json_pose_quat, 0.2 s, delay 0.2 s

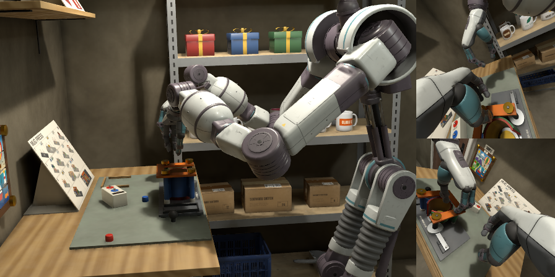R 641 -339 218, 0 0 -100, 90 43 0, 34, tips 21 30 153, 34 85 155, 9 85 154. L 644 -162 191, 2 -3 -100, -39 92 -4, 34, tips 21 -31 153, 34 -85 154, 9 -85 155. Base. Camera 656 1652 623, -7 -97 -22, -100 8 -3
{"right": {"position": [0.641, -0.339, 0.218], "rotation": [0.000, -0.533, -0.846, -0.001], "gripper": 0.034, "thumb": [0.021, 0.030, 0.153], "index": [0.034, 0.085, 0.155], "middle": [0.009, 0.085, 0.154]}, "left": {"position": [0.644, -0.162, 0.191], "rotation": [0.004, -0.200, 0.980, -0.018], "gripper": 0.034, "thumb": [0.021, -0.031, 0.153], "index": [0.034, -0.085, 0.154], "middle": [0.009, -0.085, 0.155]}, "base": [0.000, 0.000, 0.000]}

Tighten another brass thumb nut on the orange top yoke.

{"left": {"position": [0.613, -0.164, 0.184], "rotation": [0.008, -0.422, 0.906, -0.015], "index": [0.034, -0.086, 0.155], "middle": [0.008, -0.085, 0.155]}}
